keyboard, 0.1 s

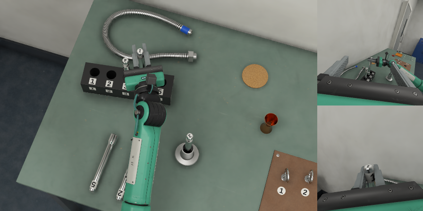R -68 1399 704, -16 1 99, 99 -1 16, 19. L -441 1191 603, 95 7 31, 31 3 -95, 110. Camera 1675, -1 94 35, 100 1 0

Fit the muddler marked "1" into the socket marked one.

R> a12 r2 s10 q1 x18
